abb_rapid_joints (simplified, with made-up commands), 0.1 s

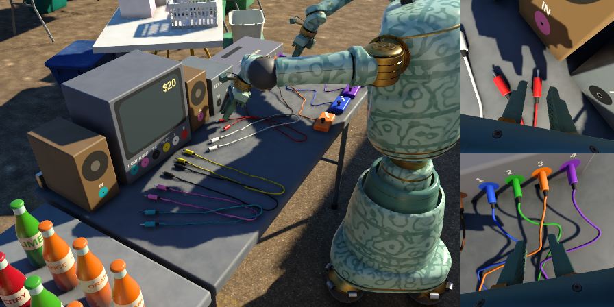R joints 117 46 -119 110 -129 71 -129, 568 -223 78, 38 0 -93, 1 -100 0, 32. L joints 101 37 -109 95 84 -92 136, 612 255 33, 39 32 -86, 65 -76 1, 29. Torso joints 231. Base. Camera -148 1320 804, 47 -66 -59, -84 -55 -4
T_ROB_R: MoveAbsJ [116.6,45.6,-118.6,109.8,-128.8,70.5,-129.0], v10, fine, tool0;
T_ROB_R: g_MoveTo 31.6;
T_ROB_L: MoveAbsJ [101.2,36.5,-108.8,94.8,83.6,-92.4,135.9], v10, fine, tool0;
T_ROB_L: g_MoveTo 29.0;
Set_torso [231.0];
Set_base [0.0,0.0,0.0];

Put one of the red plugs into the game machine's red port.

T_ROB_R: MoveAbsJ [116.7,45.7,-118.6,109.9,-128.8,70.5,-129.1], v10, fine, tool0;
T_ROB_L: MoveAbsJ [99.8,35.3,-110.6,92.1,81.0,-88.7,135.0], v150, fine, tool0;
Set_base [0.0,0.1,0.0];
